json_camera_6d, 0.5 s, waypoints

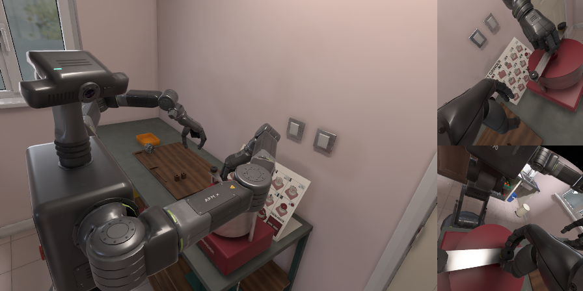R 56 142 933, -9 90 44, -99 -4 -12, 29, tips 15 23 124, 24 68 125, 6 66 124, -10 43 56, -22 42 50. L -112 1 1063, -9 90 43, -99 -1 -17, 41, tips 15 -19 124, 24 -75 126, 7 -75 125, -10 -40 66, -22 -39 60. Base. Camera 812, 8 -90 -43
{"right": {"position": [0.056, 0.142, 0.933], "rotation": [0.087, 0.443, -0.892, -0.992, -0.040, -0.116], "gripper": 0.029, "thumb": [0.015, 0.023, 0.124], "index": [0.024, 0.068, 0.125], "middle": [0.006, 0.066, 0.124], "ring": [-0.010, 0.043, 0.056], "little": [-0.022, 0.042, 0.050]}, "left": {"position": [-0.112, 0.001, 1.063], "rotation": [0.147, 0.437, -0.887, -0.985, -0.013, -0.169], "gripper": 0.041, "thumb": [0.015, -0.019, 0.124], "index": [0.024, -0.075, 0.126], "middle": [0.007, -0.075, 0.125], "ring": [-0.010, -0.040, 0.066], "little": [-0.022, -0.039, 0.060]}, "base": [0.000, 0.000, 0.000]}

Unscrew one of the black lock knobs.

{"right": {"position": [0.055, 0.143, 0.933], "rotation": [-0.753, 0.222, -0.619, -0.652, -0.378, 0.657], "gripper": 0.039, "thumb": [0.015, 0.020, 0.124], "index": [0.024, 0.073, 0.125], "middle": [0.006, 0.073, 0.125], "ring": [-0.010, 0.041, 0.063], "little": [-0.021, 0.040, 0.056]}, "left": {"position": [-0.112, 0.001, 1.062], "rotation": [0.147, 0.436, -0.888, -0.985, -0.012, -0.170], "gripper": 0.041, "thumb": [0.015, -0.019, 0.124], "index": [0.024, -0.074, 0.126], "middle": [0.007, -0.075, 0.125], "ring": [-0.010, -0.040, 0.067], "little": [-0.021, -0.040, 0.060]}, "base": [0.000, 0.000, 0.000]}
